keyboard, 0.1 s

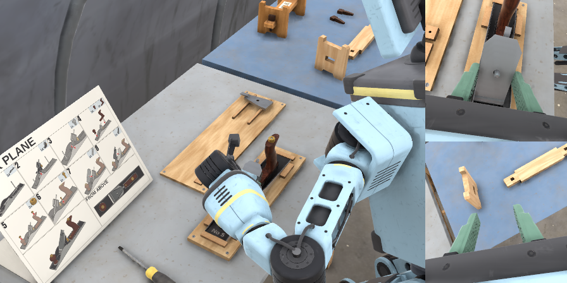R 596 759 1580, -42 75 52, 77 0 63, 52. L 86 944 1000, 38 71 59, 84 0 -54, 50. Base. Camera 1025, 0 63 78, 100 0 0

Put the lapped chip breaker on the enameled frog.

L> w1 z13
